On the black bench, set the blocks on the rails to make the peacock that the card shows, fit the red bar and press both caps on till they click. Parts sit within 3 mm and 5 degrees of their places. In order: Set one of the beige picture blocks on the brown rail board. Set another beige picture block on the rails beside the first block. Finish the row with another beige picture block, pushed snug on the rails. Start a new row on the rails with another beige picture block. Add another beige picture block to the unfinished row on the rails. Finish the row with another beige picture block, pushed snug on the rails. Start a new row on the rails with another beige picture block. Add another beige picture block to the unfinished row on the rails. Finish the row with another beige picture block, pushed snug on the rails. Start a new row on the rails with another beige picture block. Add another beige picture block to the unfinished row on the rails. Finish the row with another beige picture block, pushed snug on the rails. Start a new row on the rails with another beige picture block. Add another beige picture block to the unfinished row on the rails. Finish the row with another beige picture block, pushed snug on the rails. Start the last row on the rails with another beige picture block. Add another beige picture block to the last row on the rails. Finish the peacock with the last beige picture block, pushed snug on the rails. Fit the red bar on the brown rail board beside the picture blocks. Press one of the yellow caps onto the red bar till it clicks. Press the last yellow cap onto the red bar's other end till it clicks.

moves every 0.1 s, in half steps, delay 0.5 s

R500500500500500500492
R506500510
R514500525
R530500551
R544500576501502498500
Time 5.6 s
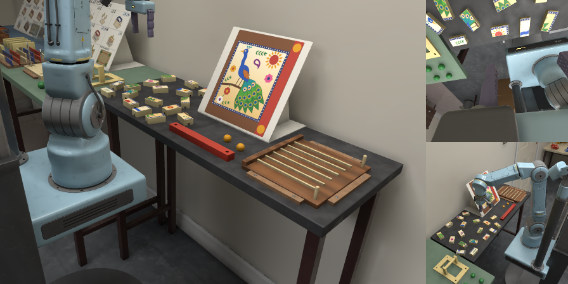C526 R436553539499600500568501427072e420483462

R557502599504504497500
R566502612505504496500
R567504615505504494500
R570508619505504494500
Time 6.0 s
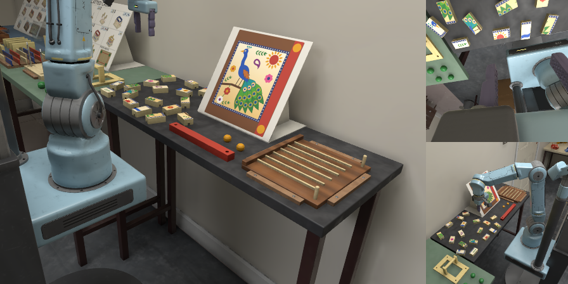C526 R439552543499600500568501427064e421484465

R567524615505504494500
R563544609505506494500
R554570593505506494500
R545594575505504494500
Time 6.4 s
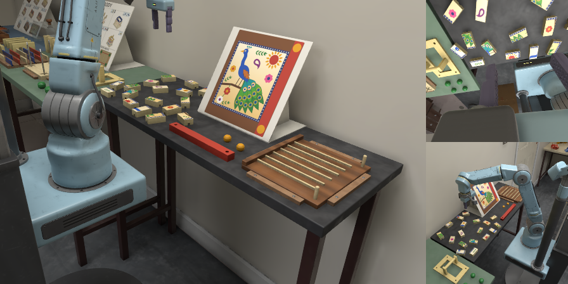C526 R451552564502600502567500426064e426490484

R533614558505504494500
R524626541507504495500
R513620522
R506604510
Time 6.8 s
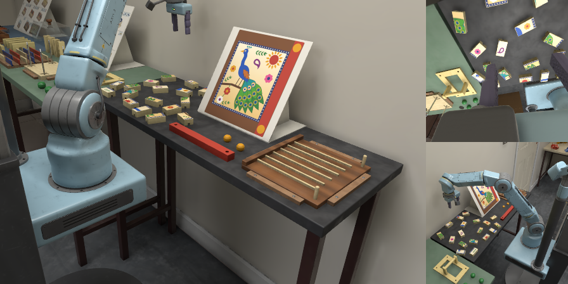C526 R465559588506600505564500423064e434504507

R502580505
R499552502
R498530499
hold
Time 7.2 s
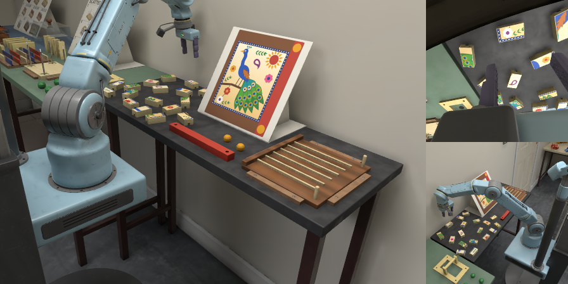C526 R472583599510599508562500422064e439517520

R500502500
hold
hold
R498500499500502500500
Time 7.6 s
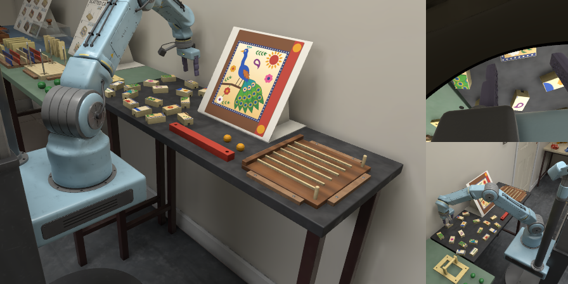C526 R472598601510599509562500421064e441522524

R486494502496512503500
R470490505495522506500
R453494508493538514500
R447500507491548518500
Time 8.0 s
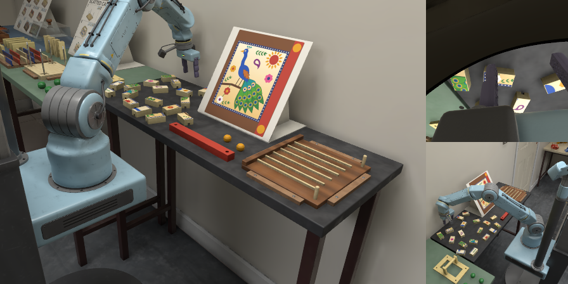C526 R472599601511599509562500421064e441523524

R456504507494534512500
R474508502497516505500
R488506501
hold
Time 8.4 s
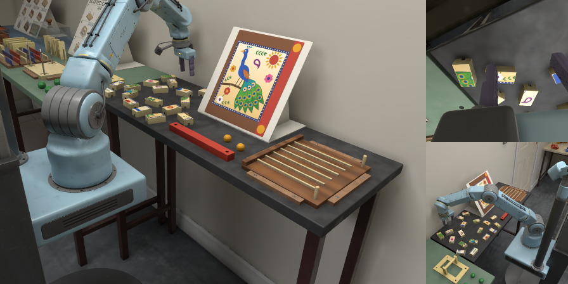C526 R468598601508600505552500414064e439523525

hold
hold
R493512501
R484522501
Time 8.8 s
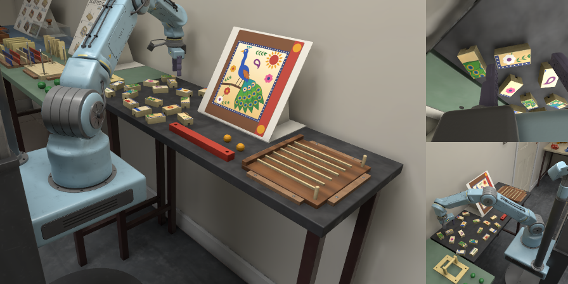C526 R460599602500600500532500405064e436526528

R479528502
R481524502502502501500
R488522501
R496520500
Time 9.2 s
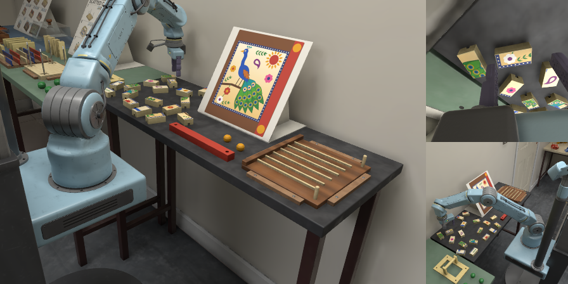C526 R460599602500600500532500405064e435526528

R498520499
R500520500
R500512500
hold
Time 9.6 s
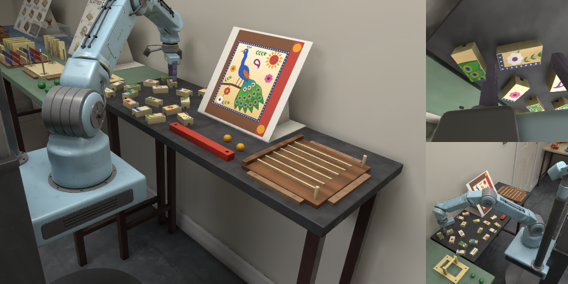C526 R456605603500600501532501405064e434527529

hold
R500500500500500500460
R500500500499500502460
R500500500500500500460
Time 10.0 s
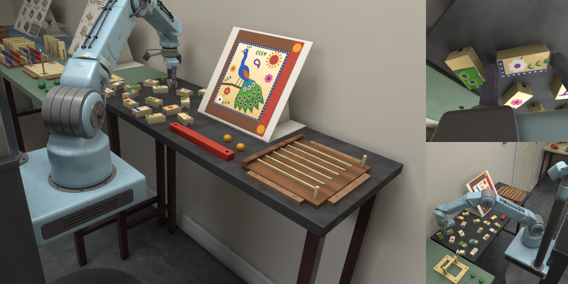C526 R455609603500600501532501405064e434528530

R500500500500500500460
R500500500500500500490
R500500500500500500490
R500500500500500500490
hold
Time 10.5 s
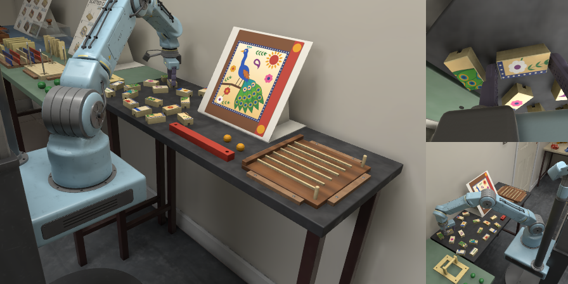C526 R455609603500600501532501405056e434528530

hold
hold
hold
R500484500
R502468496
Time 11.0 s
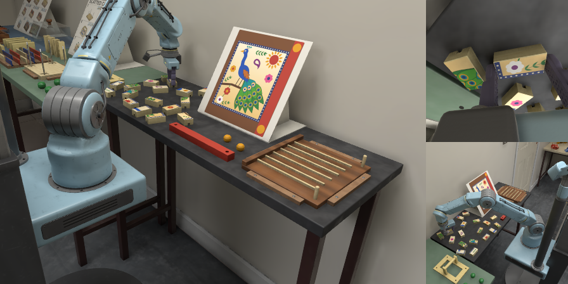C526 R455609603500600501532501405055e434528530

R506452485
R510448467
R519452431498498499500
R528466402498494499500
R534480385500492500500
R537488380499492502500
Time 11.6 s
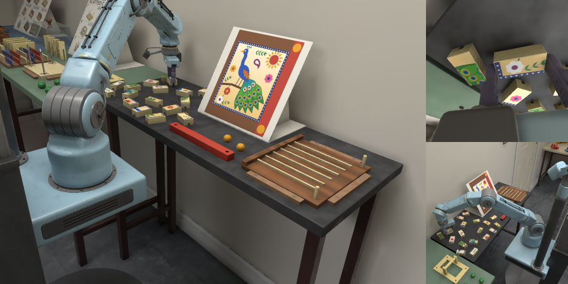C526 R455605602500600501532501405055e434527529

R539496381497492501500
R541498375498490499500
R542498378498490499500
R544498379498490499500
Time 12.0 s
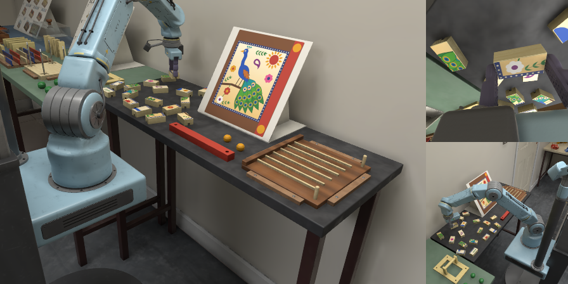C526 R459596589500600501533501406055e434514519

R546500380498488499500
R546498380499488502500
R549498383499488502500
R550500380500488500500
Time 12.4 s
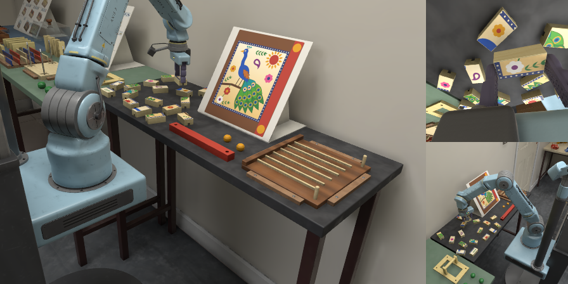C526 R468595563500600501540501408055e437501501

R551500382498488499500
R554500382498488499500
R556498382498488499500
R554498386500488500500
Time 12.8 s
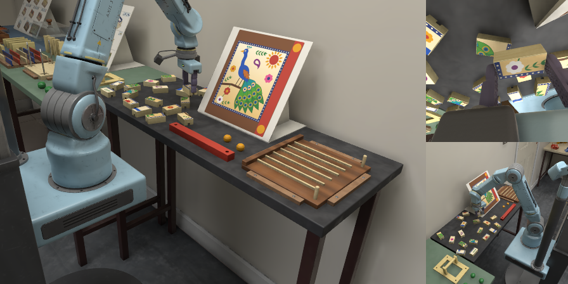C526 R477595537500600500547500412055e440493486

R556500387499490502500
R560500387500490500500
R561500385498490499500
R563500386498490499500
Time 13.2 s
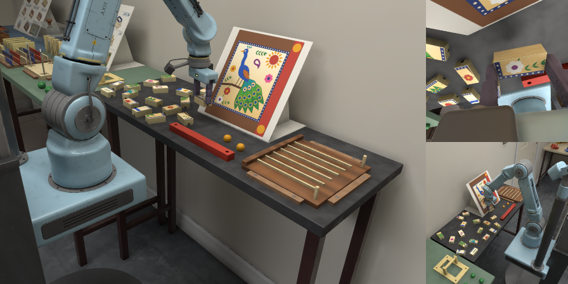C526 R488595511500600500555500417055e443489473

R564502389500492500500
R565502390500492500500
R566500392
R564500398500498500500
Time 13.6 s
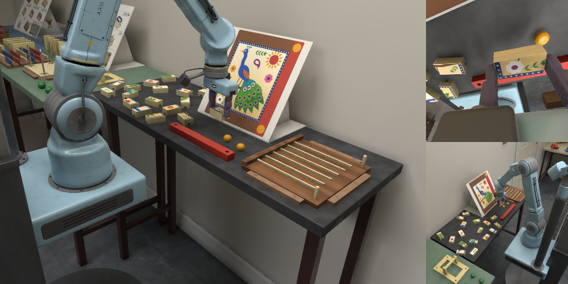C526 R501595486500600501562501422055e447488464

R556502412500498500500
R545504433
R530506459
R517508475
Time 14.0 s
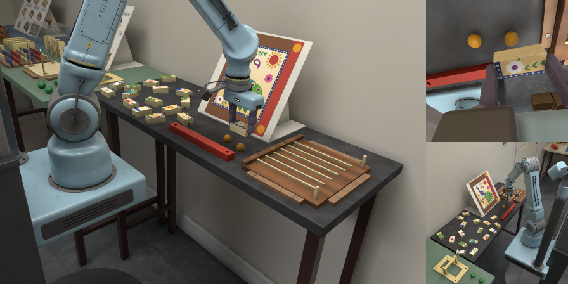C526 R514595462500600501567501426055e455490457

R506506492
Re503502508
hold
hold
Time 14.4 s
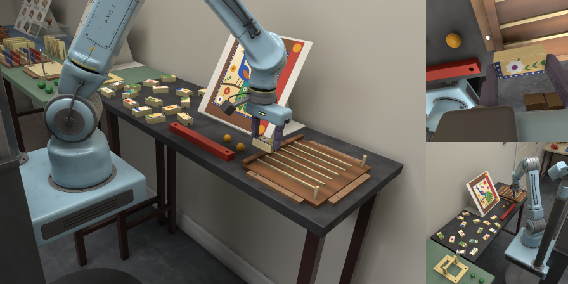C526 R526595443499600501569501427055e464494451

R503514499
R505528498
R504530500501502498500
R500520500
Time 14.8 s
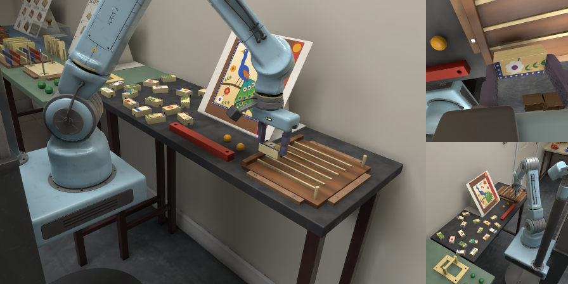C526 R529597440500600501568500427055e467495451

R500516500
R500516500
R500516500
R498512499
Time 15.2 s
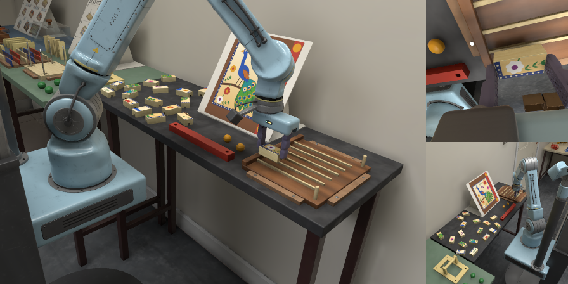C526 R529600440500600500568501427055e469497451

R500510500
R500508500500500500510
R500504500500500500509
hold
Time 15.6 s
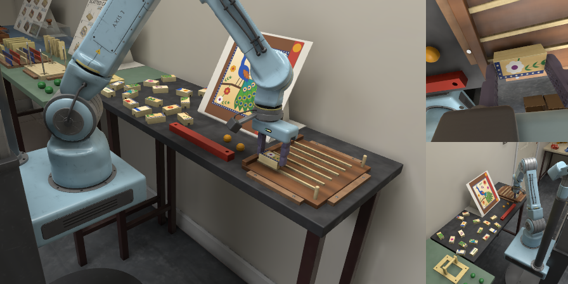C526 R529604440501600501568500427055e471498451

hold
hold
hold
R500486500
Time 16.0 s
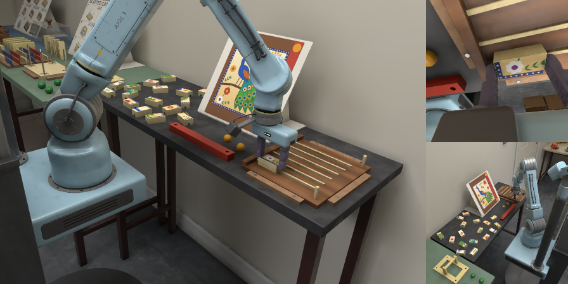C526 R529606440501600501568500427056e472499451

R498470504
R486464520
R469468538500498500500
R448474563
R431482582500496500500
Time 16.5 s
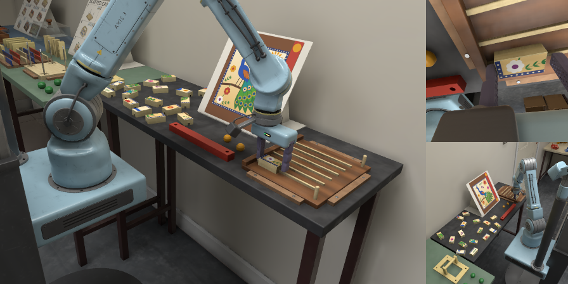C526 R529606440500600501568500426064e472499451

R424490591499494502500
R421496597499494502500
R419500596500494500500
R417500597500492500500
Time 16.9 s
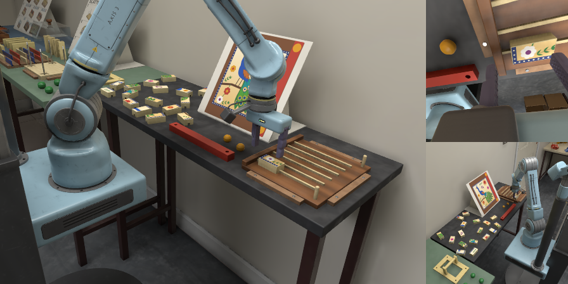C526 R525599446501600501568500427064e466495452

R420500594499492502500
R422500595499492502500
R419500596500492500500
R420500594502492501500
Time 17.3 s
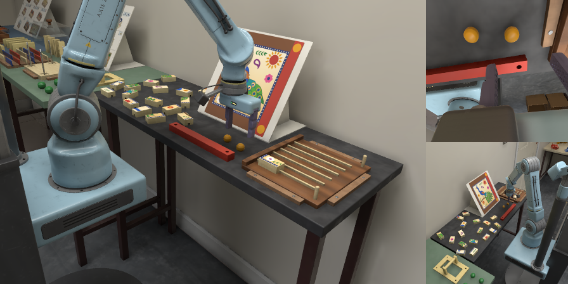C526 R508597466500600500571500430064e453489458

R420500594502492501500
R419500598500492500500
R416500598500492500500
R419500596502492501500
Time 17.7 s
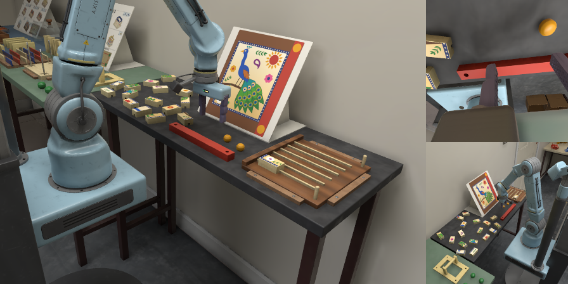C526 R490597487500600499575499434064e442487462

R419500596502492501500
R420500594499494502500
R422502595499496502500
R425504590502498501500
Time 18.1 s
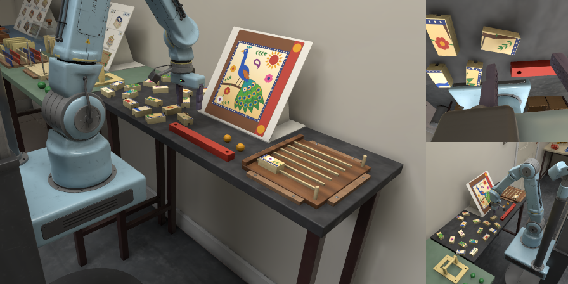C526 R472597507501600499579499439064e436486467

R436504577502498501500
R452504559
R469508538
R483510520
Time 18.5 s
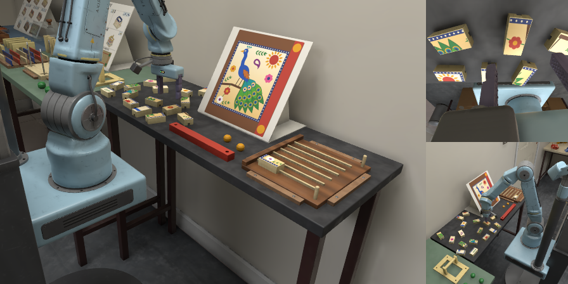C526 R455597528500600499582499443064e432488476

R494508508
hold
hold
hold
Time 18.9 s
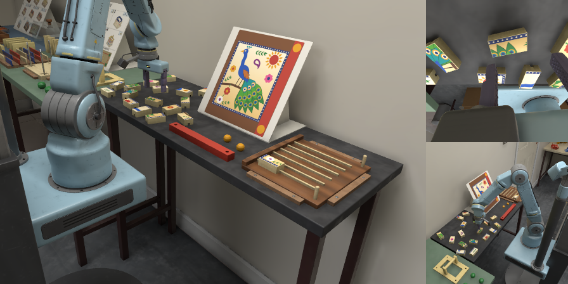C526 R443598543500600499582500443064e430491486

R501510498
R503522499
R502528501
R500526500
R501522498500498500500
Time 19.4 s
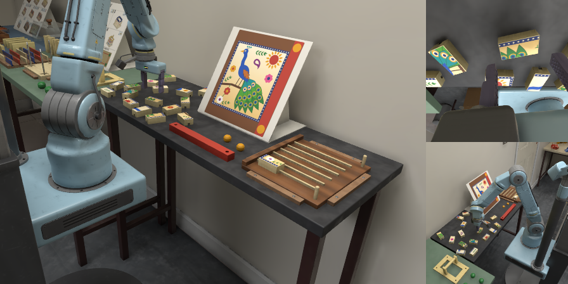C526 R441599544500600500582500443064e430492488

R501520498
R500522500
R500520500
R500512500
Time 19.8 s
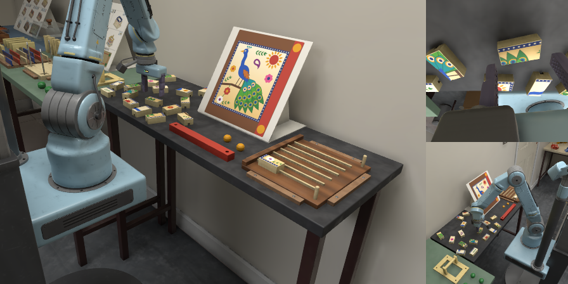C526 R442603544500600500582500443064e430493491

R500504500
hold
R500500500500500500460
R500500500500500500460
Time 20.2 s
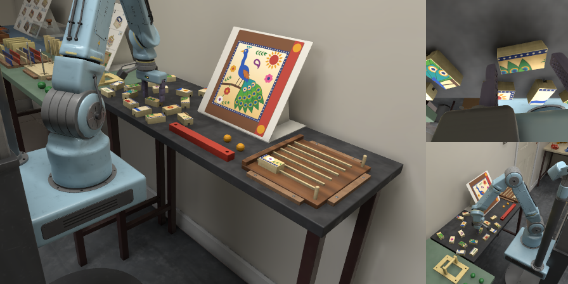C526 R442608544500600500583500444064e431495494

R500500500500500500460
R500500500500500500460
R500500500500500500490
R500500500500500500490
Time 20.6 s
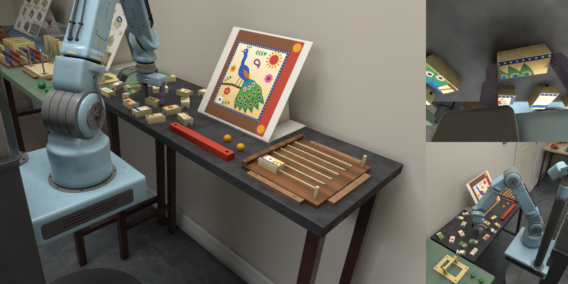C526 R442609544500600500583500444064e432496495

R500500500500500500490
hold
hold
hold
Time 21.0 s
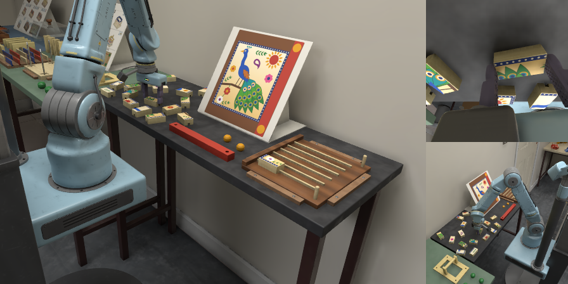C526 R442609544500600500583500444055e432496495

hold
R500484500
R503466499
R513450488500504500500
R526446475500512500500
R551452449500528500500
R572466429500546500500
R592480417500562500500
R598490413500574500500
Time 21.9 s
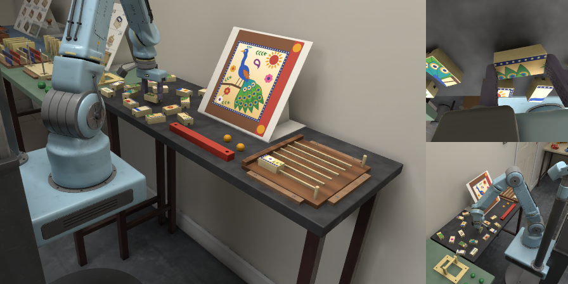C526 R442605544500600500583500444055e431494492

R600498410498584499500
R597500412498588499500
R596500414498590499500
R594500413498590499500
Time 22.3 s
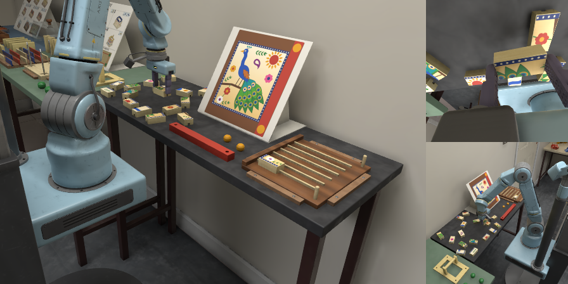C526 R454596532500600500565501424055e431489480

R591500414498590499500
R588500412499590497500
R585500409499590497500
R583500403498592499500
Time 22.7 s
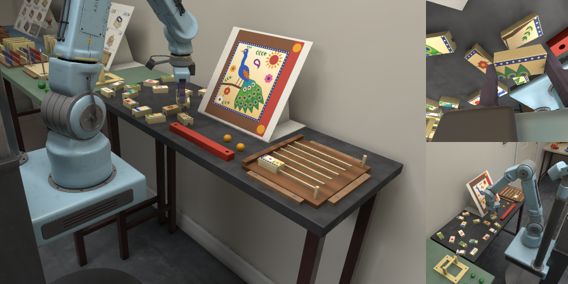C526 R476595513499600500507500400055e435487473

R579500403500590500500
R578500401501590498500
R575500397498588499500
R575500392498590499500
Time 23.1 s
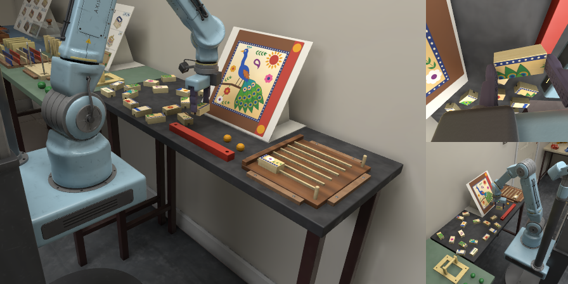C526 R495595494500600500442500418055e441488471

R576500386501590498500
R575502384501588498500
R574502381501584498500
R574502387500574500500
